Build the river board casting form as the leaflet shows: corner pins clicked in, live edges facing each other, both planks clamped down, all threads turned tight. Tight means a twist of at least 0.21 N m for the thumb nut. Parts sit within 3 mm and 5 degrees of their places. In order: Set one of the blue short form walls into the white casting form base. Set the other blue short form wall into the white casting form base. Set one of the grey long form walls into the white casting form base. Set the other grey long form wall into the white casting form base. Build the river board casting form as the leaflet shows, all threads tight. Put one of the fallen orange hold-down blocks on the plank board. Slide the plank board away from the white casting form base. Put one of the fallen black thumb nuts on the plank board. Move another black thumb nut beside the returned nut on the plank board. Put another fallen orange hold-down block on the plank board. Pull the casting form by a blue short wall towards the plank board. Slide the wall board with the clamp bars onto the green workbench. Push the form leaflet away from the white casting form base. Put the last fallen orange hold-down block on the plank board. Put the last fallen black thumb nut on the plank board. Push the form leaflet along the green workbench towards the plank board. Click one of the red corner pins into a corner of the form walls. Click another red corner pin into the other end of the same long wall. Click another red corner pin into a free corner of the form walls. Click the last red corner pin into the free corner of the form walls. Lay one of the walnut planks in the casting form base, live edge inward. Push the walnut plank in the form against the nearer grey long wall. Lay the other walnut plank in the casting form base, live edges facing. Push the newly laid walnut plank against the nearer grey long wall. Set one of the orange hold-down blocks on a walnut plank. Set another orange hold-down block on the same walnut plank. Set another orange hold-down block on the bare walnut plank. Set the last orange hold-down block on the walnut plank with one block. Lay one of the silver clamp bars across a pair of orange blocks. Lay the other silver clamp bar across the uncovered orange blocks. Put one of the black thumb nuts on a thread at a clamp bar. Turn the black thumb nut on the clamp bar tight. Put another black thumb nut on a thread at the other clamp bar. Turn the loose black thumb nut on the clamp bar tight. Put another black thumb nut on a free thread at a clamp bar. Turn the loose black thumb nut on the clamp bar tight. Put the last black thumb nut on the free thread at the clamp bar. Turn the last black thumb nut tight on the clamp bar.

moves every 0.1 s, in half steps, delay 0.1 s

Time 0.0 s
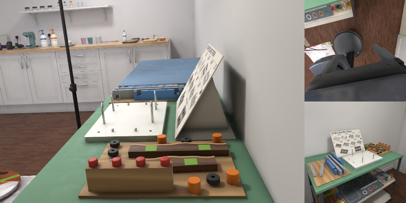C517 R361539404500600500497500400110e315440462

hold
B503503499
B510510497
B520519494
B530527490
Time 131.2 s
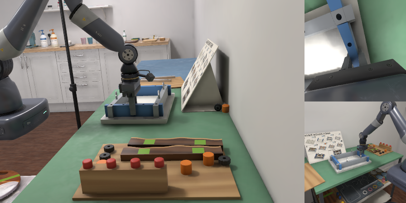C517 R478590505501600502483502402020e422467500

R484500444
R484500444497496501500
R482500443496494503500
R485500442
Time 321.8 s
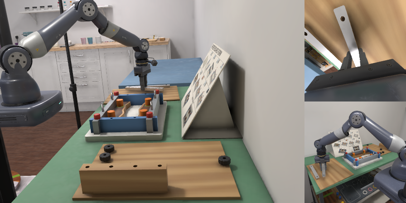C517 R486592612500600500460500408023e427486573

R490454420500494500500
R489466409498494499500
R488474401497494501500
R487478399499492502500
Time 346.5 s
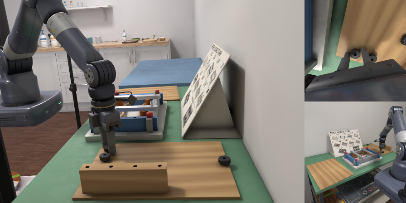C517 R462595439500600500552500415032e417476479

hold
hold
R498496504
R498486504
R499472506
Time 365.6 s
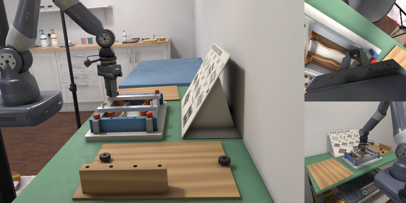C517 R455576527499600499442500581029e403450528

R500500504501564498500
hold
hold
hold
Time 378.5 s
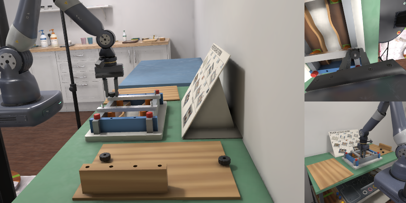C517 R455577528499600500400499498028e404450528

R498500504500566500500
R498500504500564500500
R498500504500540500500
hold
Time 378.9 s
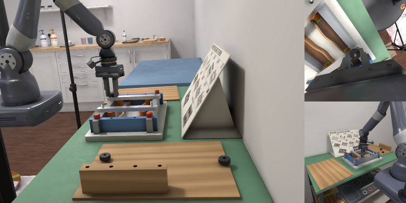C517 R455577528499600500410499545028e404450528

hold
R498500504500502500513
hold
hold
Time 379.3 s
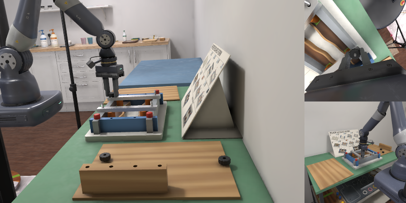C517 R455577528499600500413499550032e404450528

hold
R499498502
R499486502
R497472501
R497460496500498500500
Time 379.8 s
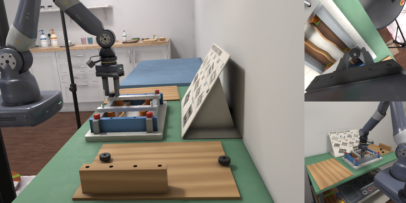C517 R456576528499600500414499550041e403450528

R499456488500492500500
R501466469500482500500
R502480449500474500500
R502494436498468499500
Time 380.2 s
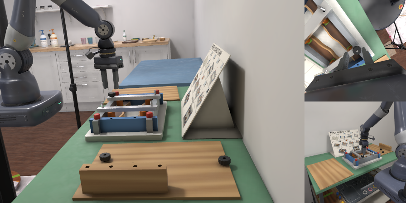C517 R456567524499600500410499544041e397447526

R502504431498464499500
R503508429500462500500
R503508429500462500500
R501508428498462499500
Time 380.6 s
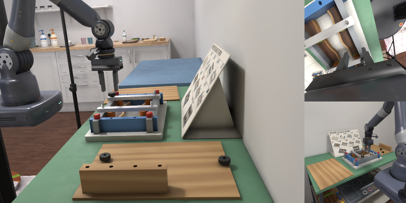C517 R457567509499600500402499520041e398447521

R502508431498462499500
R503508429498462499500
R503508429500462500500
R502508431499462502500
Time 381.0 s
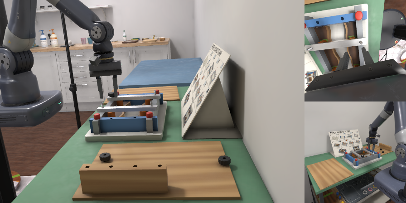C517 R458569493500600500400500491041e401449514

R502508431497464501500
R503508429498462499500
R503508429498462499500
R502508431500464500500
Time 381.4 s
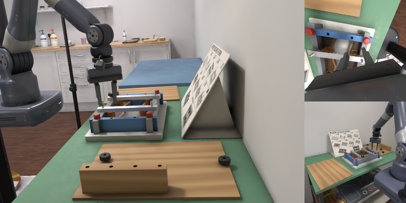C517 R458571477499600500407499463041e404453506

R503508429500462500500
R503508429498462499500
R503508429498462499500
R503508429500462500500
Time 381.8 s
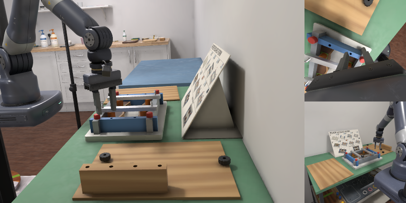C517 R459573461499600500421500439041e406457498

R502508431500462500500
R502506431498462499500
R502506431498464499500
R502512431498464499500
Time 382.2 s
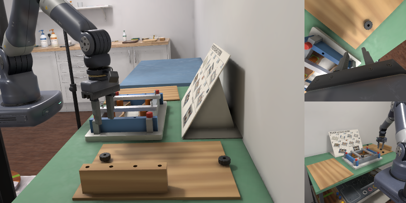C517 R460575445500600500442500418041e409463489

R502518431500464500500
R501528437500466500500
R502538449498472499500
R501536471498484499500
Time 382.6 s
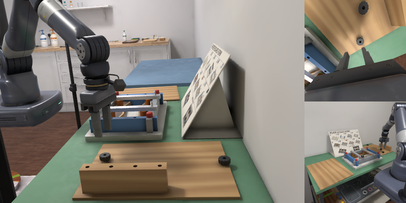C517 R461579430500600501466501406041e411471479

R499528488497494501500
R499516497
hold
R498500504
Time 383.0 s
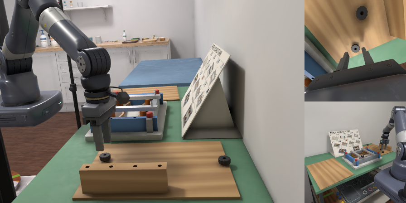C517 R462586425499600500474500404041e413476476

hold
hold
hold
R497508501
R497520501
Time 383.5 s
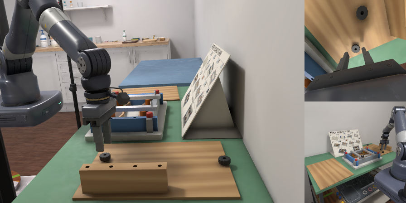C517 R462586426499600500473499404041e413476476

R499530502
R498536504501500498500
R498530504
R497520501
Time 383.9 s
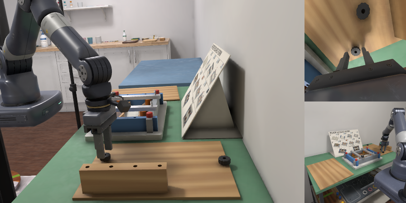C517 R462592426500600500473500404041e415479474

R499512502
hold
R499500502
hold
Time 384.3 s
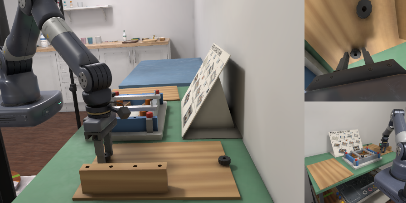C517 R462595425500600500473500404041e416481473

hold
hold
R498498504500500500460
hold
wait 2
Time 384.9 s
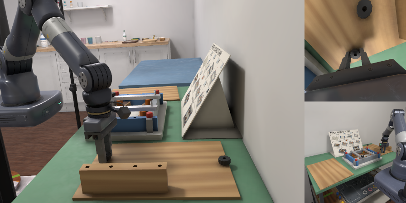C517 R462595426500600500473500404030e416481473

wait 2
R497492501
R496482503
R495468513500496500500
R495456531500488500500
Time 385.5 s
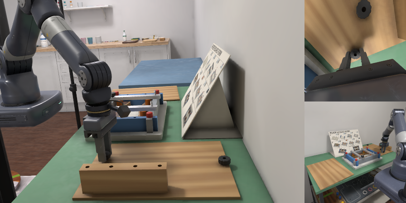C517 R461593426500600500473500404029e415480473

R492452550500480500500
R488456570500472500500
R486462583500466500500
R485468585500464500500
